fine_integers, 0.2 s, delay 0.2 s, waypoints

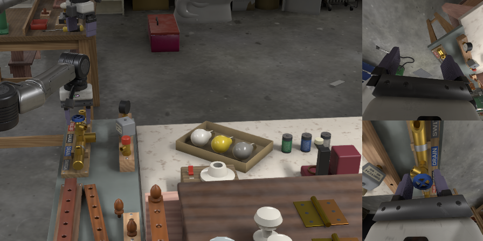R 444 -252 127, 0 -1 -100, -100 -6 0, 49. L 445 150 283, 0 -2 -100, 67 -74 2, 94. Base. Camera 588 -1935 927, 9 90 -44, 100 -10 0
44373,-25193,12694,22892,-21475,121,4896,44490,15049,28261,29124,11164,-166,9400,0,0,0

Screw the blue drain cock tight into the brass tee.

44367,-25182,12710,23988,-20250,123,4896,44557,15057,28231,29124,11163,-165,9400,0,-1,0
